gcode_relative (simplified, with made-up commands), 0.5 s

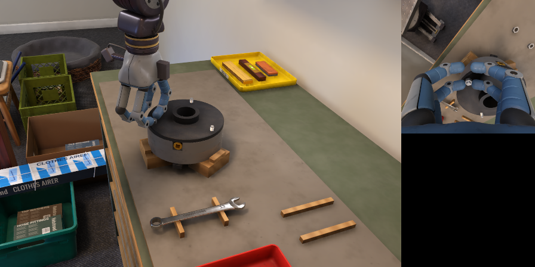R 739 222 103, -1 0 -100, 72 70 -1, 9, tips 19 -13 130, 18 12 130, -18 14 131, -18 -13 131. Base. Camera 617 -377 483, 31 77 -56, 94 -35 4

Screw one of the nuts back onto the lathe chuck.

G91 G1 X-3.4 Y-17.3 Z-0.4 A0.2 B-0.4 C59.7 S14.6
